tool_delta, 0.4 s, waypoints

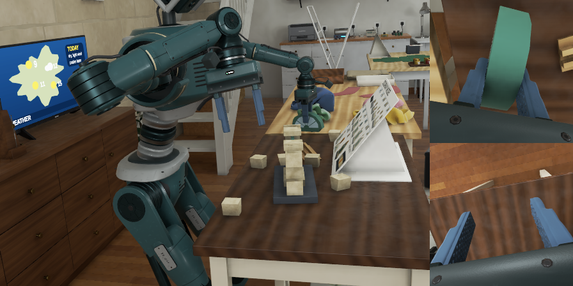R 42 232 1009, 13 96 -23, -95 19 24, 66. L 328 434 1885, 0 100 0, -48 1 -88, 31. Base. Camera 522, -2 26 97, 100 7 0

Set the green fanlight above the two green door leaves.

R500500501 L524599384500500536492
